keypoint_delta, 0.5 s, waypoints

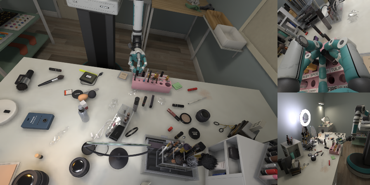R 74 554 581, 7 29 -95, -2 96 29, 22, tips 0 -18 143, 15 -5 142, 14 14 143, -14 13 143, -15 -5 142. Base. Camera 661, 12 80 59, 99 -14 0

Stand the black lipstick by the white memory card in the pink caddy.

R500495497499542512499511510t500500500i499500500m494498498r506498498l501500500 B500500500
